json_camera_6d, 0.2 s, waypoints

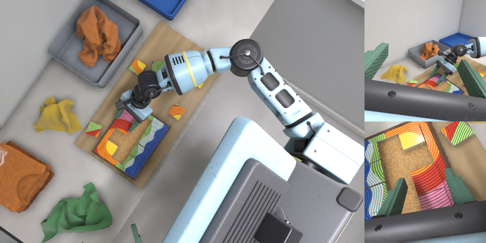R -213 2 927, -51 57 64, -73 -69 3, 60. L -171 273 576, -29 -95 13, 93 -25 28, 110. Base. Camera 993, 1 -6 -100
{"right": {"position": [-0.213, 0.002, 0.927], "rotation": [-0.457, 0.445, -0.770, -0.726, -0.687, 0.034], "gripper": 0.060}, "left": {"position": [-0.171, 0.273, 0.576], "rotation": [0.229, -0.199, -0.953, 0.929, -0.248, 0.275], "gripper": 0.110}, "base": [0.000, 0.000, 0.000]}

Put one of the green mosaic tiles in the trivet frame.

{"right": {"position": [-0.163, -0.054, 0.922], "rotation": [-0.590, 0.293, -0.752, -0.500, -0.865, 0.055], "gripper": 0.060}, "left": {"position": [-0.171, 0.273, 0.576], "rotation": [0.229, -0.200, -0.953, 0.929, -0.248, 0.275], "gripper": 0.110}, "base": [0.000, 0.000, 0.000]}
